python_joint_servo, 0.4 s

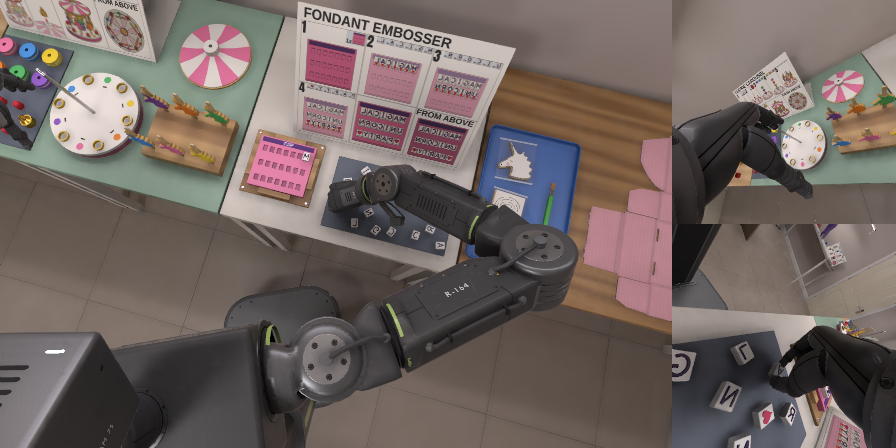R joints 83 81 -121 115 117 -33 -96, 363 -279 26, 26 3 -97, -11 99 0, 6, tips 13 26 104, 13 54 105, 6 37 58, -8 34 52, -17 33 47. L joints 132 54 -114 116 83 -70 62, 511 204 350, 0 0 -100, -100 0 0, 81, tips 13 10 103, 18 -89 104, 3 -90 105, -11 -90 102, -24 -88 86. Torso joints 781. Base. Camera 140 -239 909, 20 -2 -98, -17 -99 -1
right.servo_j([1.447, 1.421, -2.106, 2.011, 2.037, -0.568, -1.676])
right.gripper.move(0.006)
right.move_thumb(0.013, 0.026, 0.104)
right.move_index(0.013, 0.054, 0.105)
right.move_middle(0.006, 0.037, 0.058)
right.move_ring(-0.008, 0.034, 0.052)
right.move_little(-0.017, 0.033, 0.047)
left.servo_j([2.300, 0.949, -1.997, 2.021, 1.454, -1.228, 1.081])
left.gripper.move(0.081)
left.move_thumb(0.013, 0.010, 0.103)
left.move_index(0.018, -0.089, 0.104)
left.move_middle(0.003, -0.090, 0.105)
left.move_ring(-0.011, -0.090, 0.102)
left.move_little(-0.024, -0.088, 0.086)
torso.move(0.781)
base.move(0.000, 0.000, 0.000)

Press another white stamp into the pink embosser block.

right.servo_j([1.506, 1.387, -2.040, 1.991, 2.081, -0.730, -1.712])
right.gripper.move(0.000)
right.move_thumb(0.014, 0.039, 0.100)
right.move_index(0.015, 0.041, 0.101)
right.move_middle(0.006, 0.037, 0.054)
right.move_ring(-0.009, 0.034, 0.049)
right.move_little(-0.017, 0.033, 0.044)
left.servo_j([2.299, 0.949, -1.998, 2.019, 1.454, -1.227, 1.080])
